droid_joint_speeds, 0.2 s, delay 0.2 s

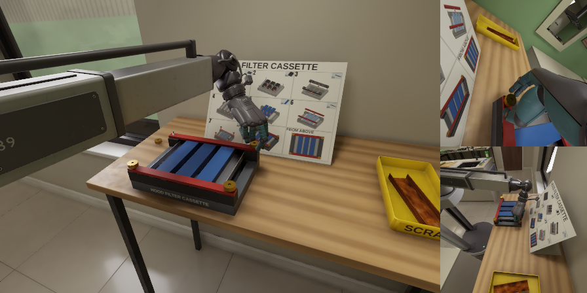R joints 25 86 248 -35 -100 110, 638 -397 85, 0 -1 -100, -73 -69 0, 36, tips 15 22 122, 24 73 123, 6 73 123, -8 31 76, -18 32 69. Torso joints 710. Base. Camera 35 -387 425, 86 13 -50, 11 -99 -6

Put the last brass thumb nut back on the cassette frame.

[-0.03, 0.09, -0.032, -0.05, 0.06, -0.24, 0.61, 0.000, 0.000, 0.000, 0.000, 0.000, 0.000, 0.000, 0.000, 0.000, 0.000, 0.000, 0.000, -0.002, 0.003, 0.006, 0.000, 0.000, 0.000, 0.00]
